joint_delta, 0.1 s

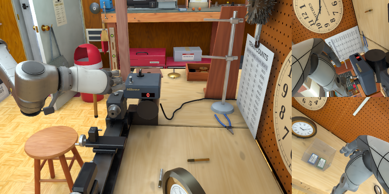R joints 116 37 -65 100 -95 99 -92, 483 68 1163, 0 0 -100, 100 0 0, 104, tips 9 -10 133, 25 112 135, 7 113 135, -11 113 131. L joints -18 102 -3 127 3 -70 32, 525 635 1041, 19 94 -28, -98 20 -1, 16, tips 16 -27 122, 18 -71 124, 7 -47 80, -11 -44 71. Torso joints 627. Camera 739 -9 1328, -16 88 -45, 99 16 -3

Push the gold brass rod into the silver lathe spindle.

R500499500500500500501500 L579517381468412575435496t501497500i500503500m500500500r500500500
